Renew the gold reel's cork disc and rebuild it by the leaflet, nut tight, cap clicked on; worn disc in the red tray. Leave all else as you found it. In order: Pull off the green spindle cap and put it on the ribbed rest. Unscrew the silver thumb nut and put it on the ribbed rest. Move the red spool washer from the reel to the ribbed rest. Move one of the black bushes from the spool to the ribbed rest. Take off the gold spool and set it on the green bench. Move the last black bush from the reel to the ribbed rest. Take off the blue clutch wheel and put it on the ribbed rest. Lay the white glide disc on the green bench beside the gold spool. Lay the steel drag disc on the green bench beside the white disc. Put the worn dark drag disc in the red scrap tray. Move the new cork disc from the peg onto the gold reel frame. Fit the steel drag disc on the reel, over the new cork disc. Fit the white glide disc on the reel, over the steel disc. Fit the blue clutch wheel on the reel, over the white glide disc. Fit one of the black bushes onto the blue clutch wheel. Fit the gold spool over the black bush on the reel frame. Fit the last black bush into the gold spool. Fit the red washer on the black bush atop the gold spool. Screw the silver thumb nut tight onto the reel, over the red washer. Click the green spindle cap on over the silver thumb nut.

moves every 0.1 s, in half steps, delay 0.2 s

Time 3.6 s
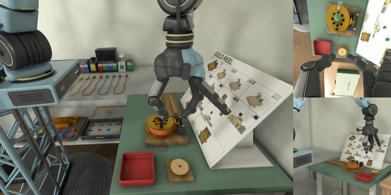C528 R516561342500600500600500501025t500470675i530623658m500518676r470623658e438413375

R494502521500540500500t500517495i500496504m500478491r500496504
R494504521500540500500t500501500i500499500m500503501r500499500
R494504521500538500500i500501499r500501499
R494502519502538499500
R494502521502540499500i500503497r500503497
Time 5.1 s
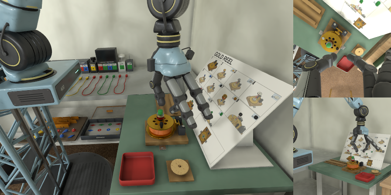C528 R512563357500600500549500413029t500472675i530625657m500525678r470625657e438411389

R494504519500540500500
R494504521500540500500
R494502521500538500500
R494502521500538500500
R494502519500540500500
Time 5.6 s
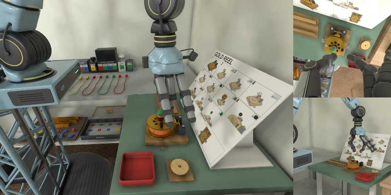C528 R511564362500600500519500402029t500472675i530625657m500525678r470625657e437411393

R494504519500540500500
R494502521500540500500
R494502521500538500500
R494502521500538500500
R495502518502534499500
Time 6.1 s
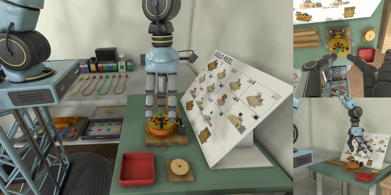C528 R509565367500600500484500401029t500472675i530625657m500525678r470625657e437410398

R495502513502526499500
R497502508500518500500
R500502504500510500500
R499500503500504500500
hold
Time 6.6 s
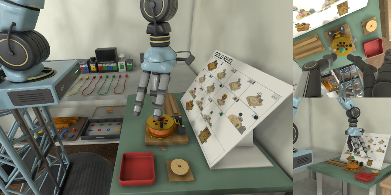C528 R508565371500600500460500408029t500472675i530625657m500525678r470625657e437410402

hold
R500500500500502500500
hold
hold
hold
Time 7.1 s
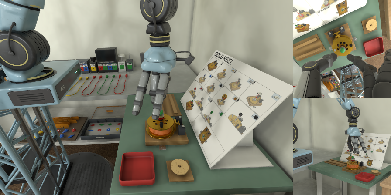C528 R508565370500600500459500409029t500472675i530625657m500525678r470625657e436410402

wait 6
R500516500t500502500m500498500
R502534499t500505499i500498501m500491498r500498501
R501548497t500500501i500500499m500499500r500500499
R501548497t500502500i500500499m500496499r500500499
R499536498t500500501i500502499m500503501r500502499
R500524500i500501500r500501500
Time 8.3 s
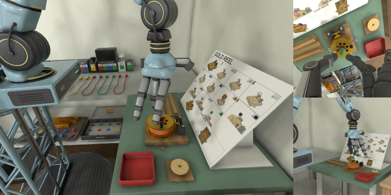C528 R508572370500600500459500409023t500474675i530623658m500521677r470623658e443413401

R499512498
R499508498i500499501r500499501
R500502500
hold
hold
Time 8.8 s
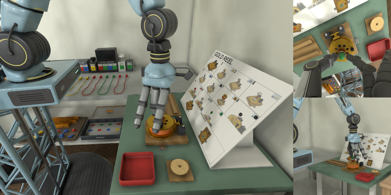C528 R508577370500600500459500409025t500475676i530624658m500523678r470624658e446415401

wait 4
Rt500504500m500497500
Rt500505500m500495500
Rt500505500
Rt500505500m500495500
Rt500505500m500495500
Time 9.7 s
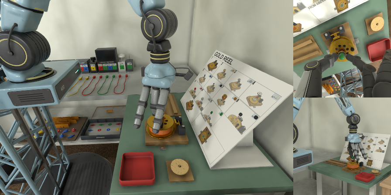C528 R508577370500600500459500409019t500478676i530624658m500520678r470624658e446415401

Rt500501500m500499500
Rt500514494i500498501m500480491r500498501
Rt500526486i500495504m500461477r500495504
Rt500536479i500492507m500449465r500492507
Ri500492506m500451466r500492506
Rt500534481i500494504m500450466r500494504
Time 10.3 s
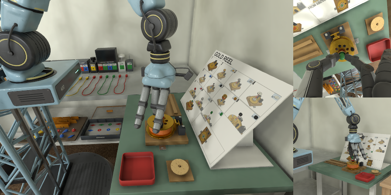C528 R508577370500600500459500409011t500482675i530618663m500516677r470618663e446415401

Ri500495504r500495504
Ri500493504r500493504
Ri500493505r500493505
hold
Ri500495503r500495503
R499496498i500501499r500501499
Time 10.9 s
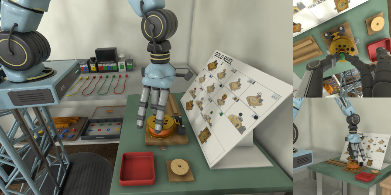C528 R508577370500600500459500409010t500482675i530606672m500516677r470606672e446415401

R499492498
R499490498i500501499r500501499
R499488498i500497501r500497501
R499486498
R499484498i500496502r500496502
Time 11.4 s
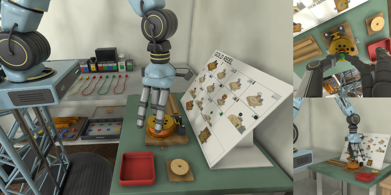C528 R508577370500600500459500409010t500482675i530604672m500516677r470604672e446415401

R500490500i500495502r500495502
R500494500
R500494500i500495502r500495502
R500494500
hold
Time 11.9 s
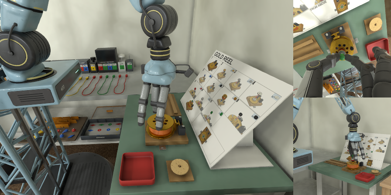C528 R508574370500600500459500409010t500483675i530598675m500516677r470598675e444414401

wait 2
Rt500529485i500497501m500456472r500497501
R498498501t500524489i500496502m500462479r500496502
R500492504500502500500t500519492m500469485
R500486513500508500500t500514494m500476489
R503488534500518500500t500512495i500501500m500479491r500501500
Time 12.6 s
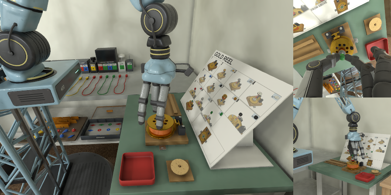C528 R508573370500600500458500409010t500482675i530593677m500516677r470593677e443413401

R504498558500526500500t500511496m500481492
R505510580500534500500t500510496m500483493e501502539
R505518593500538500500t500510497m500484494e505506547
R506522599500538500500t500510497m500485494
R505524602500538500500t500509497r500500499
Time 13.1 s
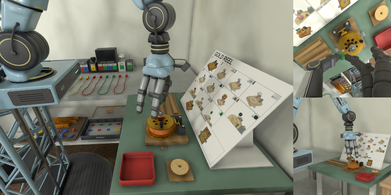C528 R509573385500600500438500422012t500481675i530594677m500516678r470594677e442413410

R505524602502540499500i500500499m500486494
R506524599502540499500
R506524599502540499500t500509497
R507524601503540501500m500487495
R506524599502540499500i500501500
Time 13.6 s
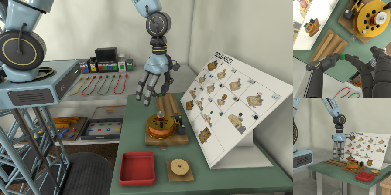C528 R511580411500600499415500448012t500481676i530594676m500516678r470594676e444417426

R506522599500538500500
R506524599500538500500
R506528595502538499500
R505532580502536499500e499534572
R504532563502530499500e497540577
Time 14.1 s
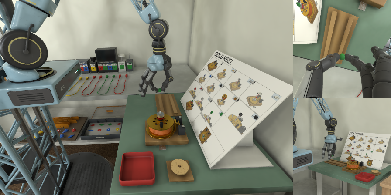C528 R512586436500600499402500480012t500481676i530595676m500516678r470594676e444424445

R501530539500520500500e500536564
R501524520500512500500e502526541
R500516504502506499500e502516523
R501508502e501510515
R500502500
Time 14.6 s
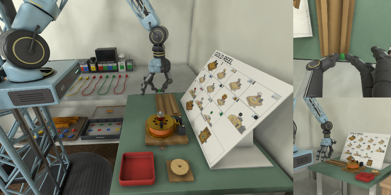C528 R513593445500600499400500497012t500481676i530595676m500516678r470594676e444431458

R500500500500500500500
hold
R500500500
hold
hold
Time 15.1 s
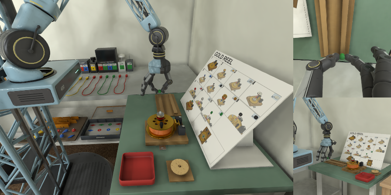C528 R513593445500600500400500498012t500481676i530595676m500516678r470594676e444432460

R498512496
R497522493
R498524492
R500516496
R500510500
R500506500
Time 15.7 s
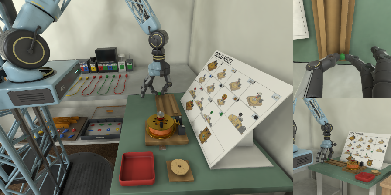C528 R512597444500600500400500498012t500481676i530595676m500516678r470594676e446434460

R500504500
hold
hold
R500500500
hold
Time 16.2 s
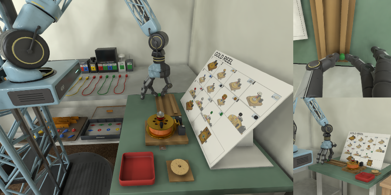C528 R512598444500600500400500498012t500481676i530595676m500516678r470594676e447434460

Rt500504499m500493498
Rt500501500m500499500
Rt500499500m500501500
hold
Rt500499500m500501500
Rt500498500i500502499r500502499
Rt500495500i500504498m500504500r500504498
Rm500504499
Rt500497500i500509496r500509496
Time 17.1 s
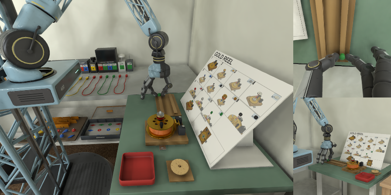C528 R512598444500600500400500498016t500479676i530595676m500519678r470594676e447434460

Ri500517490m500502500r500517491
R500492500i500519488r500517490
R500478500i500516489r500515490
R500466500i500512491r500512491
R500462500i500508494r500509493
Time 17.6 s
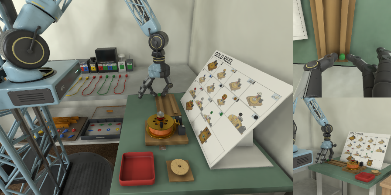C528 R512598444500600500400500498024t500475676i530611667m500523678r470610668e447434460

R499470498i500505496r500507495
R500486500r500504497
Ri500501499
hold
hold
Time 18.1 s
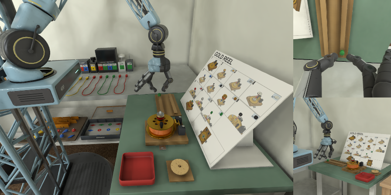C528 R512591444500600500400500498025t500475676i530624658m500523678r470624657e442431459

hold
Rt500491503i500502498m500509503
Rt500468507m500531506
Rt500447504m500552503
Rt500441497m500557497
Rm500541494
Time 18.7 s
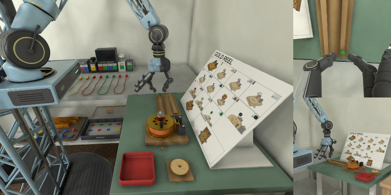C528 R512591444500600500400500498056t500460681i530623659m500540683r470625657e442431459

Rm500522495
Rt500489496
hold
R499496498t500499499i500502498m500499500
R499482494500504500500t500503500m500495500e484496508
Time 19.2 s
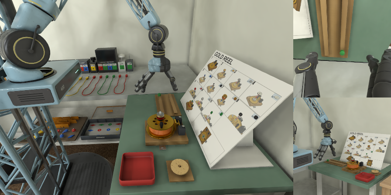C528 R512591444500600500400500498152t500410677i530623659m500590678r470625657e442431459

R499464485500510500500t500507500m500491500e471492514
R497450457500518500500t500509499m500490499e469486504
R496448428500524500500t500510499m500490499e474486501
R495456402500528500500t500509499m500490499e488488490
R493466394500528500500t500508500m500489500
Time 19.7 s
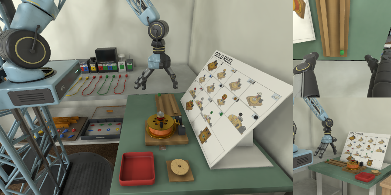C528 R512583438500600500400500507139t500417676i530622660m500580678r470624657e436428460

R493472390500528500500t500507500m500489500
R494472387498528501500t500506500m500489500
R493472390498528501500t500507500m500489500
R493472390498528501500t500507499m500488500e520502481
R491472386500528500500t500508499m500488500e526510494
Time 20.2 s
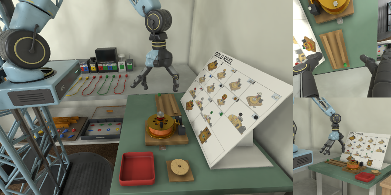C528 R511575414500600500404500529115t500427676i530622660m500565678r470624657e438425453

R493474390500528500500t500508499m500488500e529512491
R493474390498528501500t500509500m500488495e532506474
R493476390498526501500t500509500m500488490e533504466
R494484405498524501500t500510501m500488486e533506468
R496494424498522501500t500510500m500490486e532510475
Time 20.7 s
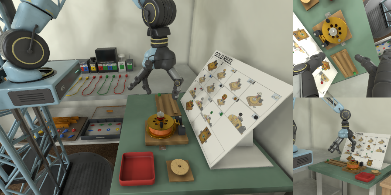C528 R509568384500600500416500554084t500438676i530622660m500545676r470624657e446425446

R498506454498514501500t500510499m500490491e526512485
R498514479500508500500t500510495m500490496e520510495
R500516496t500511490m500494499
R500514500t500511486m500495500
R500514500t500511486m500495500
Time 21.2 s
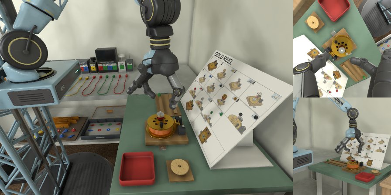C528 R508568370500600501424500565053t500453674i530622660m500529660r470624657e452428442

R500514500t500510490
R500514500t500508495
R500514500t500507499
R500514500t500506501m500499500
R500514500t500506501
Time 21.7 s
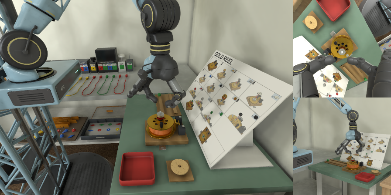C528 R508572370500600500424500565032t500468657i530622660m500523660r470624657e454429441

R500514500t500502500i500502498m500497499
R500512500i500503497m500499500
R500510500
R500506500t500502499i500502498m500498499r500499501
Rt500502500i500505496m500501500r500500499
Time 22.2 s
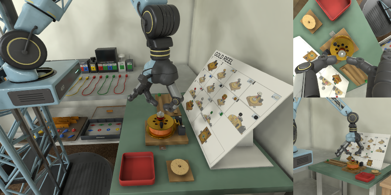C528 R508575370500600500424500565025t500473658i530621660m500521660r470624657e457431441

hold
Ri500504496
Ri500501499r500505496
Rr500505496
hold
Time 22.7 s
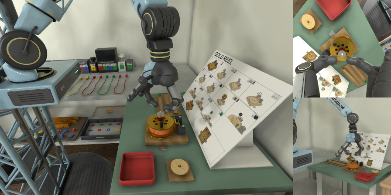C528 R508576370500600500424500565024t500475658i530625657m500522660r470620661e457431441

hold
R500516500
R500530500
R499534498
R500524500t500502500m500499500
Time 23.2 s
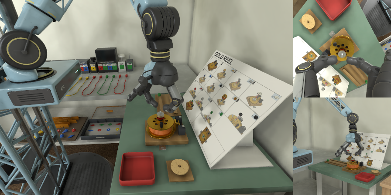C528 R508578370500600500424500565024t500475658i530625657m500522660r470625657e459432441

R497514499499498498500t500505500m500496500
R500508500499496498500
Rt500504500m500496500
Rt500502498i500499501m500495498r500499501
Rt500510494i500495504m500483491r500496503
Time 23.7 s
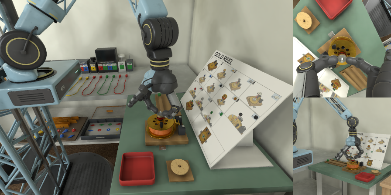C528 R508582370501600500423501563019t500478658i530625657m500520660r470625657e461433440

Rt500517489i500493506m500472482r500493506
Rt500520488i500493506m500469479r500493506
R500500500500498500500i500492506m500468479r500492506
R500500500500488500500t500520488i500492506r500492506
R500502500501476502500i500492506r500492506
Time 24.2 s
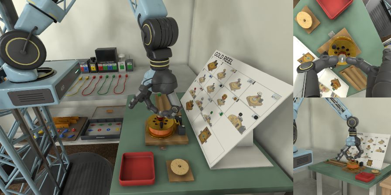C528 R508582370501600500422501563019t500478658i530618662m500520660r470619662e460433440

R500502500499456503500i500492505r500492505
R500502500498438501500i500492505r500492505
R500502500500418500500i500493504r500492505
R500502500501404502500i500492504r500492504
R500502500501396502500
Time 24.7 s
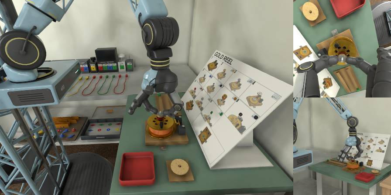C528 R508582370500600499408500539019t500478658i530607670m500520660r470607670e459431436

R500502500500392500500i500494503
R500502500500392500500i500494503r500495502
R500502500498392501500
R500502500498392501500
R498502501498392501500
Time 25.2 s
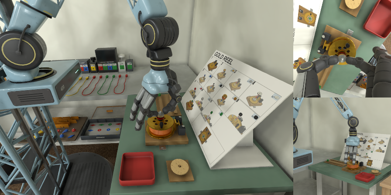C528 R508582370500600500417500445019t500478658i530597675m500520660r470598675e455422419

R498502501500392500500
R497502499498390501500
R497502499498390501500
R497502499498388501500
R499502498501388502500
